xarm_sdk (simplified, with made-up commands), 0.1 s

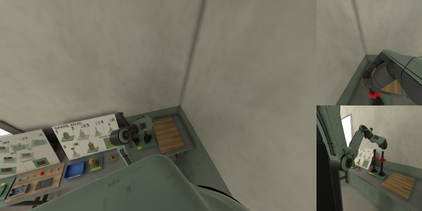R 135 493 304, 10 69 -71, 99 -13 1, 8, tips 19 36 148, 21 74 150, 9 54 76, -14 51 68. Base. Head 67 48. Camera 60 72 901, 27 61 -74, 92 -40 0
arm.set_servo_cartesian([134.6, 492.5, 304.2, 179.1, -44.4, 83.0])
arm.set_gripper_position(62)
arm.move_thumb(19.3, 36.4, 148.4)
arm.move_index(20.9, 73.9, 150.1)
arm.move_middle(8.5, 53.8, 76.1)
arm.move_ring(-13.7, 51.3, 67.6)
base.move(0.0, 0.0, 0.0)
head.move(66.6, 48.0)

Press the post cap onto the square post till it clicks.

arm.set_servo_cartesian([128.5, 488.7, 298.0, 180.1, -44.2, 81.9])
arm.set_gripper_position(0)
arm.move_thumb(20.6, 50.0, 144.6)
arm.move_index(22.8, 61.3, 146.0)
arm.move_middle(8.5, 53.8, 76.0)
arm.move_ring(-13.7, 51.4, 67.6)
base.move(0.1, 0.0, 0.0)
